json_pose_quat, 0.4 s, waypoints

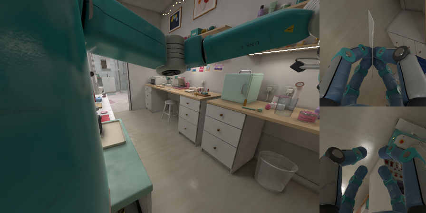R 544 -242 156, 0 0 -100, -90 43 0, 26, tips 0 -20 123, 20 0 123, 0 20 123, -20 0 123. L 586 24 202, 53 -36 -77, 85 22 49, 2, tips 0 8 122, 7 0 122, 0 -7 122, -8 0 121. Base. Head 57 18. Camera 127 78 275, 51 80 -31, 84 -54 0
{"right": {"position": [0.544, -0.242, 0.156], "rotation": [0.001, 0.535, -0.845, -0.002], "gripper": 0.026, "thumb": [0.000, -0.020, 0.123], "index": [0.020, 0.000, 0.123], "middle": [0.000, 0.020, 0.123], "ring": [-0.020, 0.000, 0.123]}, "left": {"position": [0.586, 0.024, 0.202], "rotation": [0.339, 0.623, 0.703, 0.045], "gripper": 0.002, "thumb": [0.000, 0.008, 0.122], "index": [0.007, 0.000, 0.122], "middle": [0.000, -0.007, 0.122], "ring": [-0.008, 0.000, 0.121]}, "base": [0.000, 0.000, 0.000], "head": [0.999, 0.314]}

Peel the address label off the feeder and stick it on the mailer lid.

{"left": {"position": [0.555, -0.072, 0.202], "rotation": [0.366, 0.559, 0.742, 0.060], "gripper": 0.000, "thumb": [0.000, 0.004, 0.120], "index": [-0.001, 0.000, 0.118], "middle": [0.000, -0.001, 0.118], "ring": [-0.004, 0.002, 0.119]}}
